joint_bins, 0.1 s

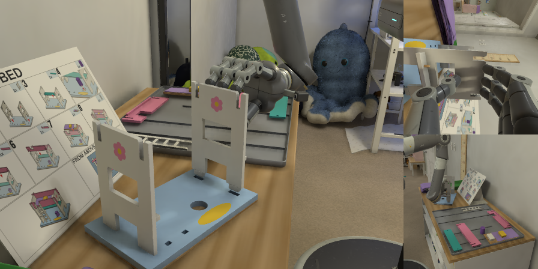R joints -10 69 -2 128 82 129 122, 496 275 196, 51 86 0, 0 0 100, 44, tips 0 -34 176, 30 33 178, 0 33 178, -30 33 178. Torso joints 836. Base. Camera 415 998 429, 16 -91 -39, -98 -18 1

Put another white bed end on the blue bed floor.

128 129 128 127 128 128 128 48 128 128 128 128 128 128 128 128 128 128 128 128 128 128 128 128
